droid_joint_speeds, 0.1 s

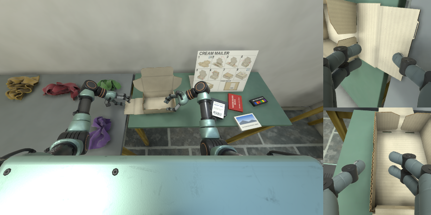R joints 16 -2 85 51 -100 2, 489 -39 101, -7 79 -61, 99 13 5, 34, tips 0 -26 146, 12 25 147, -12 25 147. L joints 22 22 68 63 -94 -91, 537 257 59, 5 -67 -74, -7 73 -68, 45, tips 0 32 145, 12 -31 147, -12 -31 146. Torso joints 766. Base. Head 0 60. Camera 121 1 711, 50 0 -87, 0 -100 0

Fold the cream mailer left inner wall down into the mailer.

[-0.07, -0.05, -0.30, -0.01, 0.28, -0.08, 0.73, 0.000, 0.000, 0.000, 0.000, 0.000, 0.000, 0.000, 0.000, 0.000, 0.04, -0.02, -0.04, -0.06, -0.05, -0.02, 0.64, 0.000, 0.000, 0.000, 0.000, 0.000, 0.000, 0.000, 0.000, 0.000, 0.000, 0.000, 0.000, 0.00, 0.00, 0.00]
